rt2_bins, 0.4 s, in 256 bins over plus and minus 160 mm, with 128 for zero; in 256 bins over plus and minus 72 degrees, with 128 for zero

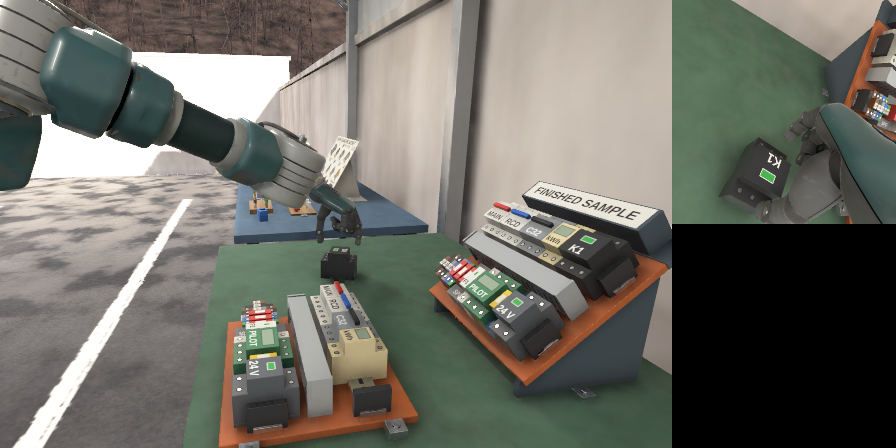R 675 -130 93, 0 0 -100, 43 -90 -1, 52, tips 15 1 124, 15 92 125, 6 44 74, -10 40 66, -22 39 60. Base. Camera -104 -658 390, 79 55 -27, 57 -82 0

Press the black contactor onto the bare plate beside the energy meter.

0 128 128 129 128 128 128 122 128 130 128 128 127 128 128 128 128 128 128 128 128 128 128 128 128 128
